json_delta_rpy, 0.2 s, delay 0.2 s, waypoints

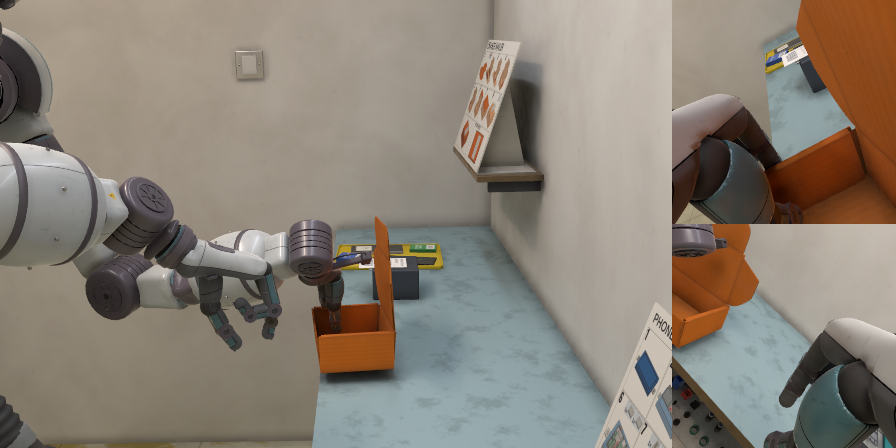R 525 -364 955, 17 1 -98, 97 16 17, 16, tips 22 33 153, 23 84 155, 9 54 93. L 709 54 806, 13 15 -98, -8 -98 -16, 10, tips 22 -36 154, 23 -80 155, 8 -53 90. Base. Camera 504 -1456 1388, 14 96 -24, 99 -15 -3

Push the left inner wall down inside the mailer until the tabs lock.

{"right": {"position": {"x": 2.6, "y": 1.1, "z": -1.7}, "rotation": {"roll": 0.0, "pitch": 0.1, "yaw": 0.0}, "thumb": {"thumb_x": -0.1, "thumb_y": -0.2, "thumb_z": 0.0}, "index": {"index_x": 0.4, "index_y": -0.7, "index_z": -0.1}, "middle": {"middle_x": 0.0, "middle_y": 0.0, "middle_z": 0.1}}, "left": {"position": {"x": 0.8, "y": 1.3, "z": -12.9}, "rotation": {"roll": -0.6, "pitch": 0.3, "yaw": -0.1}, "grip": 0.09, "thumb": {"thumb_x": -0.2, "thumb_y": -0.5, "thumb_z": 0.1}, "index": {"index_x": 0.5, "index_y": 0.0, "index_z": 0.5}, "middle": {"middle_x": -0.1, "middle_y": -1.4, "middle_z": 11.8}}, "base": {"forward": 0.7, "left": 0.3, "turn_left": 0.1}}
